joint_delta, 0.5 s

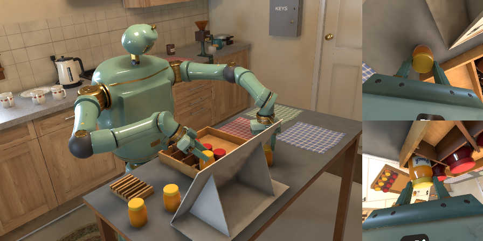R joints 89 40 -87 120 68 -64 62, 528 -40 114, 51 50 -70, -70 71 0, 51. L joints 103 20 -104 55 130 -98 18, 647 189 79, 1 0 -100, -71 -70 0, 51. Torso joints 292. Base. Camera 1242 -782 716, -68 61 -40, 69 72 -9

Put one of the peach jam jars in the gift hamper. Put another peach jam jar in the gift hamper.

R481501497497476510497490 L500500499502498501501490 B500500500
